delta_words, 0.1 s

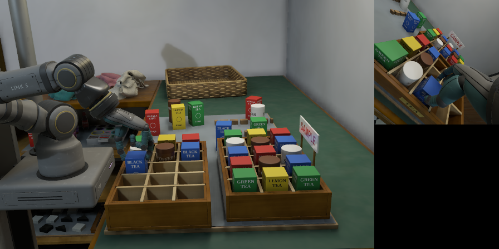R -125 317 768, 0 100 0, 100 0 -1, 24, tips 13 14 104, 13 64 105, 5 37 54. Base. Camera 415, -1 31 95, 100 4 0

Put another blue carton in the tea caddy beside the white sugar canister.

R down 5 close 3t500500500i500500500m500500501 B500500500
